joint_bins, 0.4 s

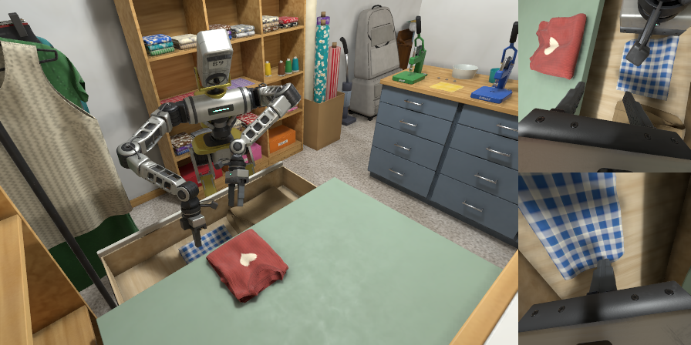R joints 82 41 -99 82 -110 65 -60, 566 -245 710, 30 -6 -95, 91 31 27, 0. L joints 109 5 -121 91 -116 43 26, 538 -78 826, 59 -30 -75, -81 -26 -53, 70. Torso joints 267. Base. Camera 1349 -228 1523, -78 24 -57, 34 94 -7

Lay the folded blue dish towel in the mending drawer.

127 126 127 128 124 127 130 0 127 129 128 126 128 128 124 162 128 128 128 128
